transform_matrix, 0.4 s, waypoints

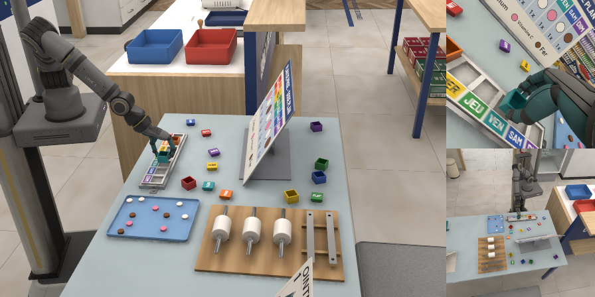R 426 -263 894, 0 0 -100, 97 -23 0, 29, tips 13 18 104, 18 59 105, 3 60 105. Base. Camera 570 -1571 1682, 3 86 -51, 100 -7 -5
matrix: 0.230 0.973 -0.003 0.426 0.973 -0.230 0.005 -0.263 0.004 -0.004 -1.000 0.894; gripper: 0.029; thumb: 0.013 0.018 0.104; index: 0.018 0.059 0.105; middle: 0.003 0.060 0.105
base: 0.000 0.000 0.000

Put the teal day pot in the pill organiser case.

matrix: 0.230 0.973 -0.002 0.426 0.973 -0.230 0.004 -0.262 0.004 -0.003 -1.000 0.882; gripper: 0.014; thumb: 0.014 0.034 0.101; index: 0.018 0.048 0.102; middle: 0.003 0.055 0.103
